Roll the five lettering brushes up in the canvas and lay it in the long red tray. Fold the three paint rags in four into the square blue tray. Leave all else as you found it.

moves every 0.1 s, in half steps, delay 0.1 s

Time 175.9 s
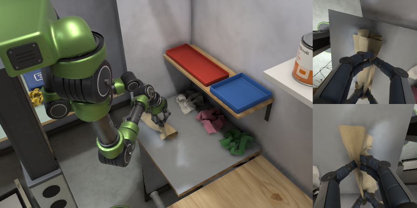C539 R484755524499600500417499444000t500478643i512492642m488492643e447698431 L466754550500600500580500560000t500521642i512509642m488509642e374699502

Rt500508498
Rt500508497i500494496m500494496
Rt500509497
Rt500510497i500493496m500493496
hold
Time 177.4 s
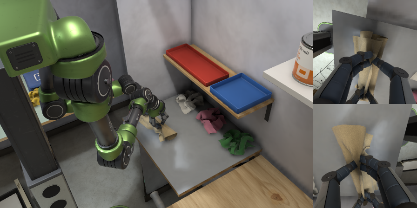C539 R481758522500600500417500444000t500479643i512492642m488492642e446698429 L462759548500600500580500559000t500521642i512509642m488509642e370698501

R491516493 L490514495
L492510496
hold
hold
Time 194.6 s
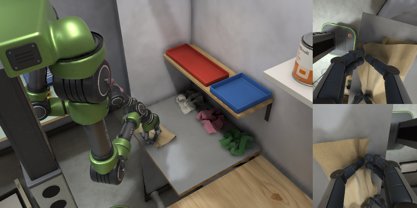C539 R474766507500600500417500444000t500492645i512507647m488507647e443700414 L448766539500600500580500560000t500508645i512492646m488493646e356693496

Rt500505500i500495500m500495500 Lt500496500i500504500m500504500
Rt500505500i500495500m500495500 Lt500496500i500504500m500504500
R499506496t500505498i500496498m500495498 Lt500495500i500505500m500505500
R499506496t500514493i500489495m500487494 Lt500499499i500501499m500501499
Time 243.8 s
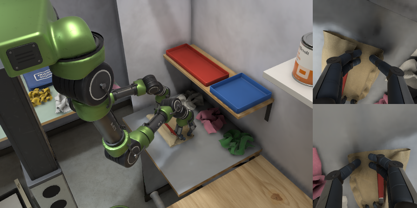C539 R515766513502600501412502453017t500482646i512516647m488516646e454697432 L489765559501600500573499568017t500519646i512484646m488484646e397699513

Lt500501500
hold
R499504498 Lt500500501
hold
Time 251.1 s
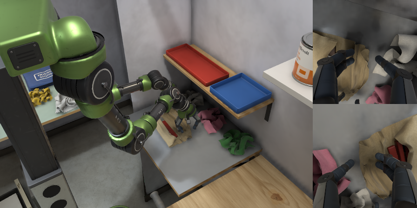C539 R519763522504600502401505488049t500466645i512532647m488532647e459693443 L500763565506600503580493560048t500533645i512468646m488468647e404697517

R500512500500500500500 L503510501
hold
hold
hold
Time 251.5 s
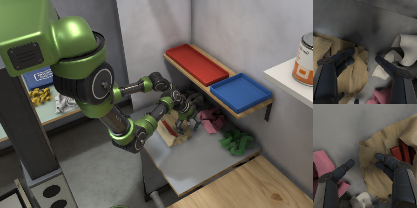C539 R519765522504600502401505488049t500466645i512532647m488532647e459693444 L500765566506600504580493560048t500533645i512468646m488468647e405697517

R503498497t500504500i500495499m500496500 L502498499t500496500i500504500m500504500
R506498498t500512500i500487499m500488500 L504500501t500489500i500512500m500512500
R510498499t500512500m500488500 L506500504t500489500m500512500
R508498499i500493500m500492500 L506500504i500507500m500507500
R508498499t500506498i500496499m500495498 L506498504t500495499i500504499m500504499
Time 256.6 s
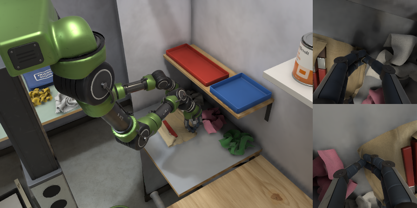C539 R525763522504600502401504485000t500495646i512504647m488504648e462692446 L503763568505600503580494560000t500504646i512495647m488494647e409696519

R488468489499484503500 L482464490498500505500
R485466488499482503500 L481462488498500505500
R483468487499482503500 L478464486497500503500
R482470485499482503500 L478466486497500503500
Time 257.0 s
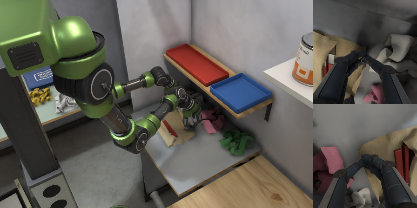C539 R523759521503600502403503476000t500495646i512504647m488504648e460693442 L501758567503600502580497560000t500504646i512495647m488494647e407697518

R480472486499482503500 L476468487
R480474486499484503500 L476468487499500503500
R480474486499484503500 L476470487499500503500
R482476485499486503500 L478470486499500503500
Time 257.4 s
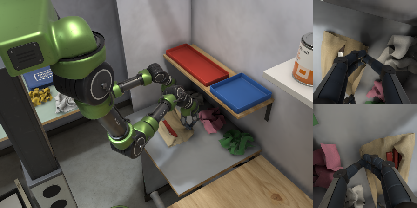C539 R520755519501600501406502467000t500495646i512504647m488504648e458695438 L497753565501600501580498560000t500504646i512495647m488494647e404698516

R485480486499488503500 L481474488499500503500
R488484489499490503500 L484480491499500503500
L489488493
hold
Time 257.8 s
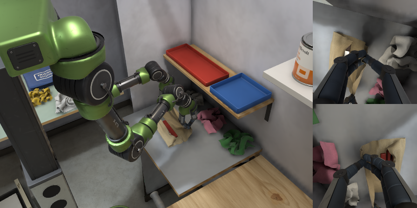C539 R518752517500600500408500461000t500495646i512504647m488504648e457696436 L494749563500600500580500560000t500504646i512495647m488494647e402698516

hold
hold
R494494496500498500500 L494494496
R488490491 L489488493
R481484488500494500500 L482482490
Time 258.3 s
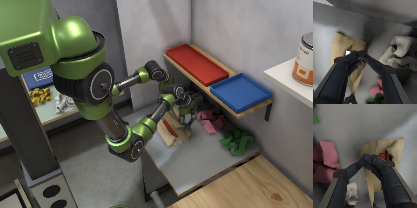C539 R518751517500600500408500461000t500495646i512504647m488504648e456696436 L494749563500600500580500560000t500504646i512495647m488494647e401698515

R476482485500494500500 L476480487
R474478486500492500500 L474478486
R471478485500492500500 L472476486
R471480485498492501500 L474476486
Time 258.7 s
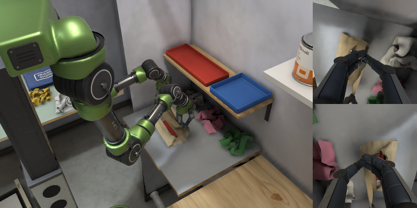C539 R514748515500600500410500457000t500495646i512504647m488504648e454697433 L490746561500600500580500560000t500504646i512495647m488494647e398699514

R471480485498492501500 L471478485
R473482482 L471480485
R471482483500494500500 L469480485
R470484481500494500500 L469484483
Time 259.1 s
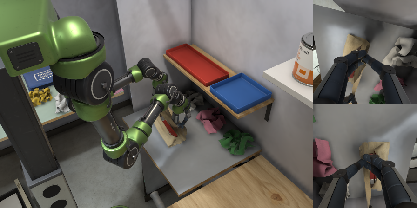C539 R510746512500600499411500454000t500495646i512504647m488504648e452698429 L486742559500600500580500560000t500504646i512495647m488494647e394699512

R468486481500494500500 L469484483
R468488481500494500500 L468488481
R468490481500494500500 L466490482
R469492483 L469490483
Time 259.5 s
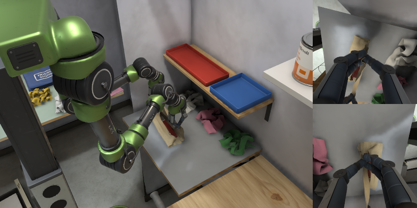C539 R505744510500600500413500451000t500495646i512504647m488504648e449699425 L481740556500600500580500560000t500504646i512495647m488494647e389700510

R471490485500496500500 L469492485
R476492485500496500500 L475492488
R481494488 L479494488
hold
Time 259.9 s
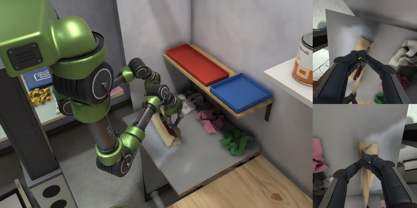C539 R501742507500600500414500449000t500495646i512504647m488504648e447699422 L477739554500600500580500560000t500504646i512495647m488494647e385700508

R492498496
hold
hold
hold
hold
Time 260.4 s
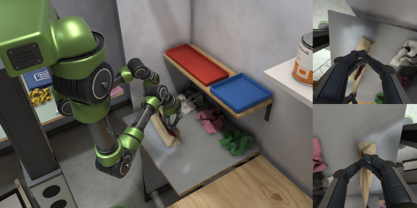C539 R500742507500600500414500449000t500495646i512504647m488504648e447699422 L476739554500600500580500560000t500504646i512495647m488494647e385700508

R497494497 L495496498
R494492496 L492492496
R494488494 L492490496
R494488494 L492490496
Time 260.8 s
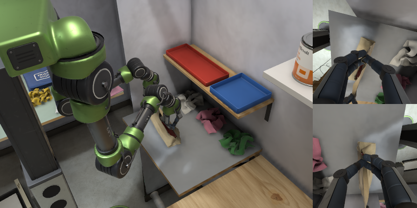C539 R500742507500600500414500449000t500495646i512504647m488504648e447699421 L475738554500600500580500560000t500504646i512495647m488494647e384700507

R494488494 L492490496
R492488496 L490490497
R494490496 L492492496
L495494498
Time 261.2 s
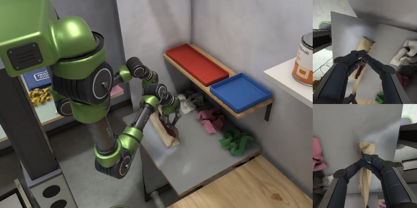C539 R499740506500600500414500449000t500495646i512504647m488504648e446699421 L474737553500600500580500560000t500504646i512495647m488494647e383700507

hold
hold
hold
R492502494 L492502494
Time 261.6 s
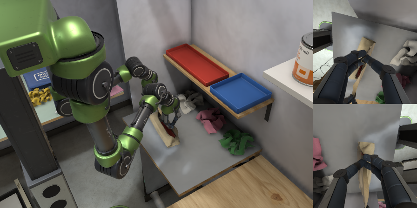C539 R499740506500600500414500449000t500495646i512504647m488504648e446699421 L474737553500600500580500560000t500504646i512495647m488494647e383700507

R487506492 L484508491
R476512487 L476514485
R471514483 L471518483
R467518480 L468522481
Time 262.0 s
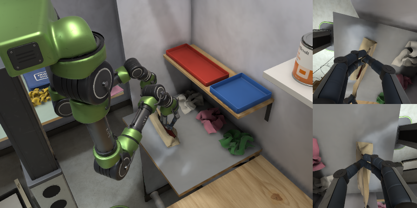C539 R496741505500600500414500449000t500495646i512504647m488504648e445699418 L471739552500600500580500560000t500504646i512495647m488494647e380699505

R467520480 L468522481
R471522483 L466526482
R471526483 L469528483
R473528484 L469532483
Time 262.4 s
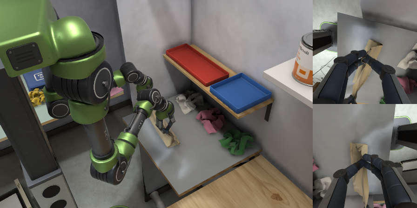C539 R491745502500600500414500449000t500495646i512504647m488504648e443700414 L466743549500600500580500560000t500504646i512495647m488494647e374699503

R473530484 L473532484
R476530485 L474534486
R476532487 L476534487
R479534488 L479538488
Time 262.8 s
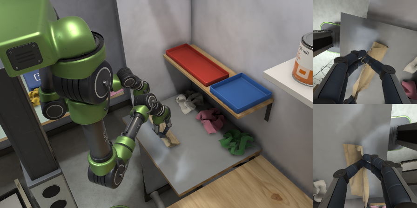C539 R487750500500600500414500449000t500495646i512504647m488504648e442700410 L462748547500600500580500560000t500504646i512495647m488494647e370698501

R482536490 L482538490
R484536491 L482540491
R487538492 L485542493
R487538494 L487542494
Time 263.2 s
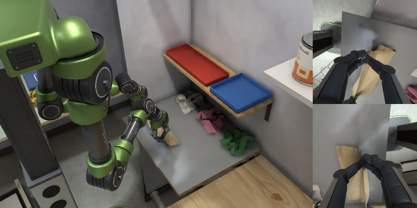C539 R485756499500600500414500449000t500495646i512504647m488504648e441699408 L460755545500600500580500560000t500504646i512495647m488494647e367697500

R490540495 L490542495
R492538496 L492540496
R495536498 L496538499
R497530499 L497532499
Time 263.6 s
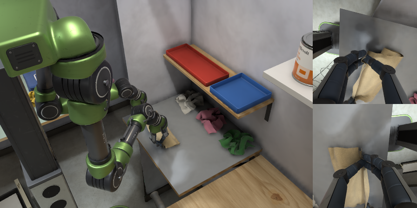C539 R483762498500600500414500449000t500495646i512504647m488504648e441699408 L459762545500600500580500560000t500504646i512495647m488494647e366697499

R497524499 L498524501
L497516499
hold
L499502498
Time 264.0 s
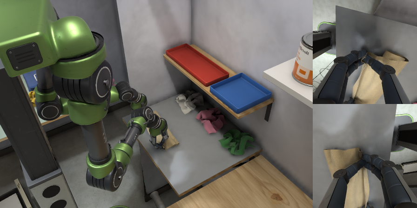C539 R483765498500600500414500449000t500495646i512504647m488504648e441699408 L459765545500600500580500560000t500504646i512495647m488494647e366697499

R499500498
hold
hold
Rt500520489i500485492m500483491 Lt500480488i500515492m500516492
Rt500507495i500496496m500495496 Lt500494494i500504496m500505495
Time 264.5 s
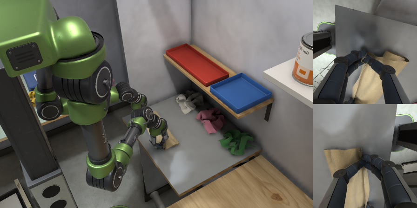C539 R483765498500600500414500449000t500495646i512504647m488504648e441699408 L459765545500600500580500560000t500504646i512495647m488494647e366697499

Rt500492499i500509499m500508499 Lt500509498i500492499m500493498
Rt500487500i500513500m500512499 Lt500515500i500488500m500489500
Rt500485501i500514501m500514500 Lt500516501i500487501m500487501
Rt500491501i500508501m500508501 Lt500509501i500492501m500492501
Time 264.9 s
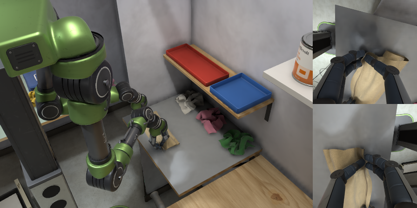C539 R483765498500600500414500449009t500486645i512513646m488512646e441699408 L459765545500600500580500560009t500514645i512487646m488487646e367697499

Rt500497500i500503500m500503500 Lt500502500i500497500m500497500
hold
Rt500501500 Lt500497499i500503499m500503499
Lt500493497i500506498m500506498
Lt500489496i500509497m500509497
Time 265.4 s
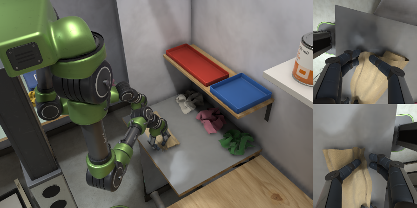C539 R483765498500600500414500449019t500482645i512518646m488517646e441699408 L459765545500600500580500560011t500514643i512486645m488486645e366697499

Li500507498
Lt500506503i500495502m500495502
Li500493503
hold
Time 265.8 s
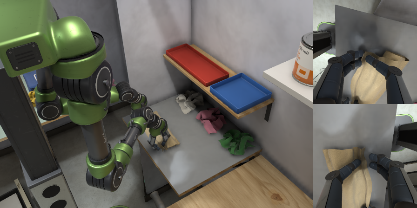C539 R483765498500600500414500449019t500482645i512518646m488517646e441699408 L459765545500600500580500560012t500515644i512485646m488485646e366697499

hold
R494494496t500494500i500506500m500506500 L495494498t500506500i500494500m500494500
R491488493t500489500i500510500m500511500 L490490495t500511500i500489500m500489500
R492480490 L487482494
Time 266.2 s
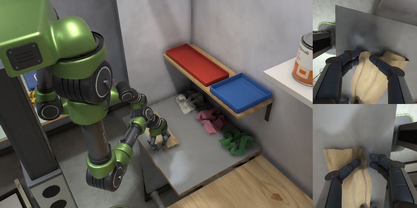C539 R483765498500600499414500449029t500477646i512522647m488522646e441699408 L458765545500600500580500560027t500523645i512479647m488479646e366697499

R495472491 L487476494
R502468495t500498500m500502500 L495470498
R508468497 L501468502
R513468500 L506466504
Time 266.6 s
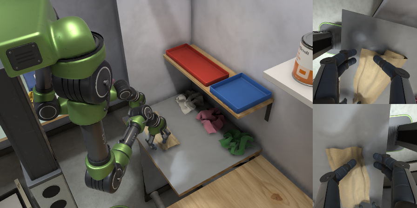C539 R483760497500600500414500449040t500471646i512527647m488528646e440699406 L457760545500600500580500560039t500529645i512473647m488472647e365697499

R515468501 L508466506
R515470501 L508468506
R515472501 L506472506
R511476500 L504476505
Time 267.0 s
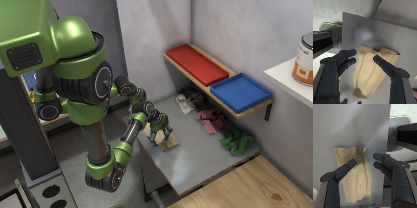C539 R486755497500600500414500449040t500471646i512528647m488528646e440699407 L459756546500600500580500560039t500529645i512472647m488472647e366697499

R508480499 L503480503
hold
hold
hold
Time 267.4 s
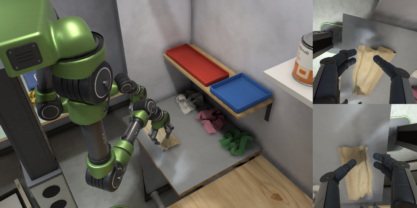C539 R487753497500600500414500449040t500471646i512528647m488528646e441699408 L459753546500600500580500560039t500529645i512472647m488472647e367697499

hold
R504500499t500492500i500509500m500509500 L503498501500502500500t500509500i500491500m500492500
R507500502t500483500i500517500m500517500 L508498506501502502500t500517500i500483500m500483500
R514498504t500480500i500520500m500520500 L514498510503502501500t500520500i500480500m500480500
R517498505t500486500 L519498512503502501500
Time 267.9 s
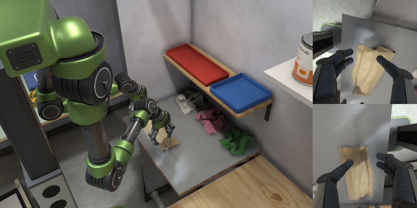C539 R488753498500600499414500449068t500457646i512542647m488542647e441699409 L460753547499600500580500559068t500543646i512458647m488458647e368697500

R519498506 L520498514504504501500
R519500506 L522498514505504502500t500502500
R519500506 L522498514
R518502504 L522500514503502503500
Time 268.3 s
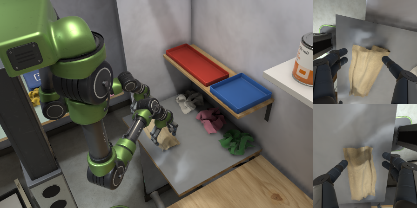C539 R491753499500600500414500449082t500450646i512549647m488549646e442700411 L464753550498600503582500558082t500550646i512451647m488451647e372698502

R517504505 L520504514503502503500
R517504505499502498500 L520504516
R517506505 L518508515505504502500
R518508504499504498500 L520508514
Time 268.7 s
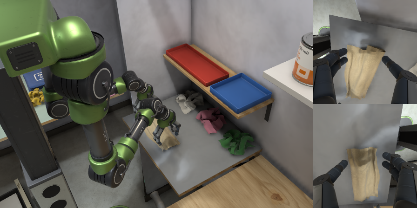C539 R494754500500600499414500449082t500450646i512549647m488549646e442700413 L467754552497600504582500557082t500550646i512451647m488451647e376699504

R517510505499504498500 L518510515505504502500
R517512505497504497500 L517510513
R514512504497504497500 L517512513503502501500
R514514504497506497500 L517514513503502501500
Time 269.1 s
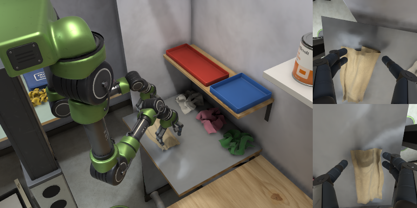C539 R497756501502600498413500451082t500450646i512549647m488549646e444700415 L470756555496600506583500556082t500550646i512451647m488451647e380699505

R512512504 L515514514504504501500
R511512502497506499500 L515512512
R509510501497504499500 L512510509503502501500
R506508500 L509508507503502501500
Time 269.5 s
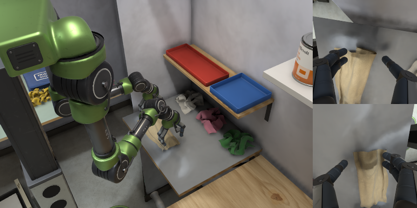C539 R499758502502600496411500454082t500450646i512549647m488549646e445699418 L473758557495600508584500554082t500550646i512451647m488451647e382699506

R504504501499502498500
hold
hold
hold
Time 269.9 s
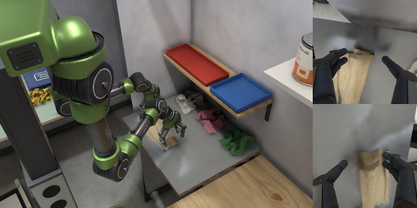C539 R500759502503600496411501455082t500450646i512549647m488549646e445699418 L474759558495599509584500554082t500550646i512451647m488451647e383700507

R497508499 L499508496
R497516499 L498516494500498500500
R497524497 L498524494
R497526499500500500500 L498524494
R497526497 L498526494
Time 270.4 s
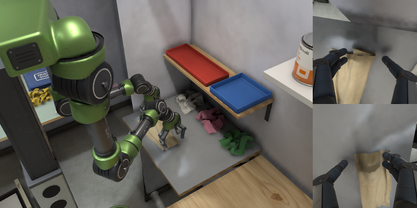C539 R500762502503600496411501455082t500450646i512549647m488549646e445699418 L474762557495599509584500554082t500550646i512451647m488451647e383700507

R497524497 L498524494
R497516499 L498518494
R497510499
hold
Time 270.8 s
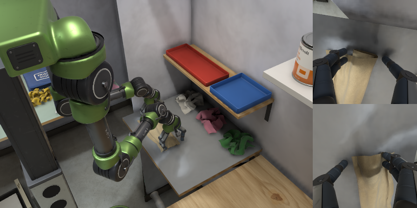C539 R500765502503600496411501454082t500450646i512549647m488549646e445699418 L474765557495599509584500554082t500550646i512451647m488451647e383700507

hold
L499498498
hold
Rt500504500i500495500m500495500 Lt500495500i500505500m500505500
hold
Rt500504500i500495500m500495500 Lt500495500i500505500m500505500
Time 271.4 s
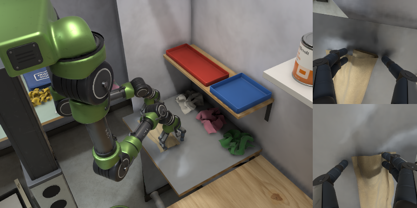C539 R500765502503600496411501455076t500453646i512546647m488546646e445699419 L474765556495599509584500554075t500547646i512454647m488454647e383700507

Rt500504500i500495500m500495500 Lt500495500i500505500m500505500
Rt500505500i500495500m500495500 Lt500495500i500505500m500505500
Ri500495500m500495500 Lt500495500i500505500m500505500
Rt500505500i500495500m500495500 Lt500495500i500505500m500505500
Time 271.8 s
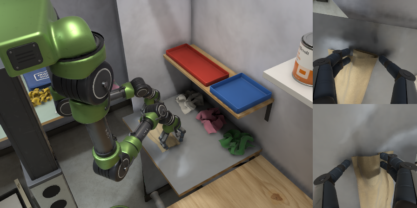C539 R500765502503600496411501455066t500457646i512540647m488540646e445699418 L474765556495599509584500554064t500541646i512460647m488460647e383700507

Rt500505500i500495500m500495500 Lt500495500i500505500m500505500
Rt500505500i500495500m500495500 Lt500495500i500505500m500505500
Rt500505500i500495500m500495500 Lt500495500i500505500m500505500
Rt500505500i500495500m500495500 Lt500495500i500505500m500505500
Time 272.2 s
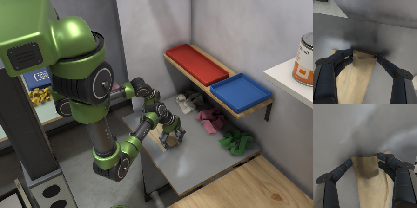C539 R500765502503600496411501455055t500463646i512535647m488535646e445699418 L474765556495599509584500554053t500535646i512465647m488465647e383700507

Rt500505500i500495500m500495500 Lt500495500i500505500m500505500
Rt500505500i500495500m500495500 Lt500495500i500505500m500505500
Rt500505500i500495500m500495500 Lt500495500i500505500m500505500
Rt500506500i500495500m500495500 Lt500494500i500505500m500505500
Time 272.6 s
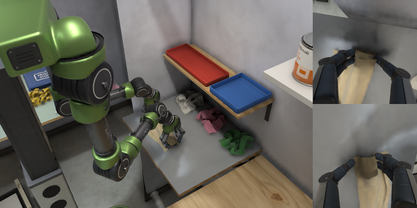C539 R500765502503600496411501455043t500469646i512529647m488529647e445699418 L474765556495599509584500554042t500529646i512471647m488470647e383700507

Rt500506500i500495500m500495500 Lt500494500i500505500m500505500
Rt500506500i500495500m500495500 Lt500494500i500505500m500505500
Rt500506500i500495500m500495500 Lt500494500i500505500m500505500
Rt500506500i500495500m500495500 Lt500494500i500505500m500505500
